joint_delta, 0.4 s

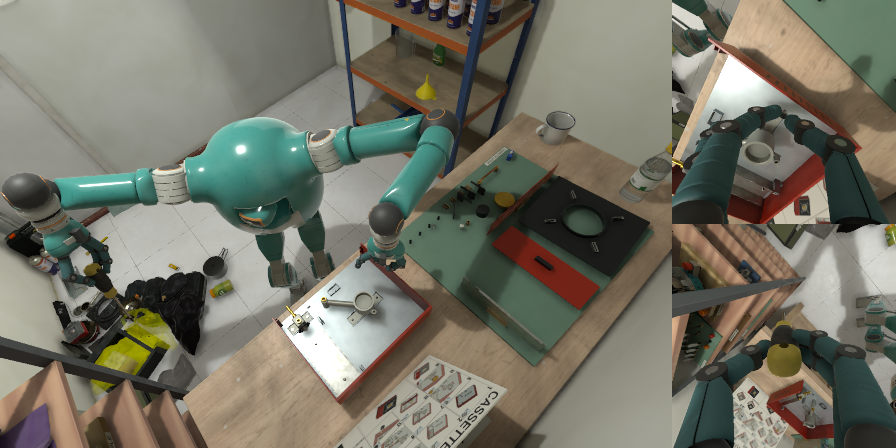R joints 144 112 -72 119 -66 109 56, 362 -370 298, 34 -2 -94, -91 23 -34, 22, tips 0 -21 144, 12 17 146, -12 20 146. L joints 133 96 -97 116 -68 90 109, 423 315 127, -2 -1 -100, 44 90 -2, 34, tips 0 9 146, 12 -11 147, -12 -74 147. Torso joints 411. Base. Camera 820 223 972, -56 -1 -83, 17 98 -13

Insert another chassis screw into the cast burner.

R502499502499501502501486t500535481i500468482m500467482 L472400467454476425357497t500498500i500503499m500501499 T499 B500500500
